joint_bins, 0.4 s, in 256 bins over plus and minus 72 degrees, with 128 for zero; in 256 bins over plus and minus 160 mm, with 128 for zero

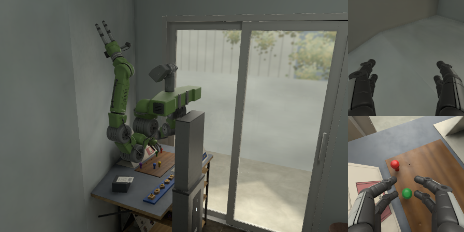R joints 33 24 26 33 -6 -93 -156, 462 -606 79, -21 -52 -83, -92 38 0, 36, tips 18 -26 147, 18 26 147, -18 26 147, -18 -26 147. L joints 85 47 86 63 -99 51 -135, 263 285 1102, 66 -31 68, 26 -76 -60, 126, tips 18 74 147, 18 -74 147, -18 -74 147, -18 74 147. Torso joints 816. Base. Camera -709 1454 1099, 42 -86 -28, -90 -44 2

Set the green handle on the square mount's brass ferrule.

128 137 115 119 121 140 130 74 128 128 128 128 128 128 128 128 128 128 128 128 128 128 128 128 128 128 128 255 128 128 128 128 128 128 128 128 128 128 128 128 128 128 128 128
